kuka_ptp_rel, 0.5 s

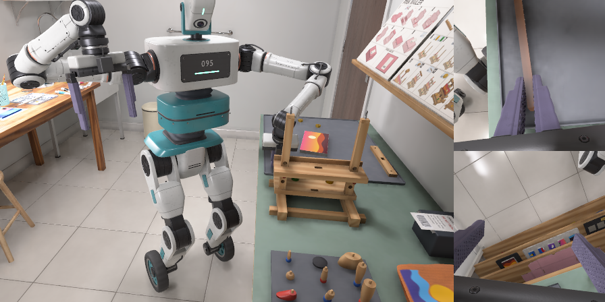R joints 147 88 -108 121 -70 114 -157, 314 -394 1078, 14 3 -99, -26 97 0, 128. L joints 84 36 -110 106 -86 93 -147, 316 223 777, -38 28 -88, 59 81 0, 11. Torso joints 325. Base. Camera 1146 -577 1379, -75 50 -44, 55 84 3

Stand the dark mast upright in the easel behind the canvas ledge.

L: PTP_REL {A1 7.04, A2 5.43, A3 5.86, A4 4.98, A5 5.73, A6 3.81, A7 3.15}
L: GRIP(0.0)
